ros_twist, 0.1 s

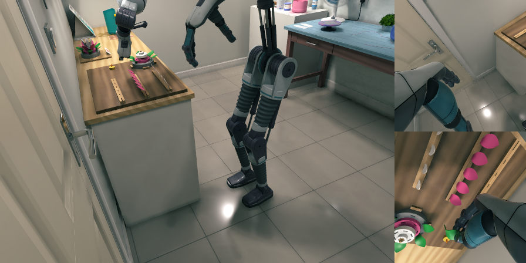R 582 -429 972, 4 -93 -37, 33 36 -87, 0, tips 22 48 154, 34 65 155, 9 66 154. L 418 350 1148, -30 0 -96, -96 0 30, 119, tips 22 14 152, 30 -130 154, 6 -130 154. Base. Camera 780 1089 1398, -30 -77 -56, -91 41 -7

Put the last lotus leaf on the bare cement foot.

right_twist: {linear: {x: -0.159, y: -0.073, z: -0.006}, angular: {x: 0.24, y: 0.07, z: 1.21}}
right_gripper: {position: 0.000}
right_thumb: {thumb_x: 0.012, thumb_y: 0.008, thumb_z: -0.009}
right_index: {index_x: 0.000, index_y: 0.000, index_z: 0.000}
right_middle: {middle_x: 0.000, middle_y: 0.000, middle_z: 0.000}
left_twist: {linear: {x: 0.000, y: 0.000, z: 0.000}, angular: {x: 0.00, y: 0.00, z: 0.00}}
left_gripper: {position: 0.119}
left_thumb: {thumb_x: 0.000, thumb_y: 0.000, thumb_z: 0.000}
left_index: {index_x: 0.000, index_y: 0.000, index_z: 0.000}
left_middle: {middle_x: 0.000, middle_y: 0.000, middle_z: 0.000}
cmd_vel: {linear: {x: 0.000, y: 0.000}, angular: {z: 0.00}}
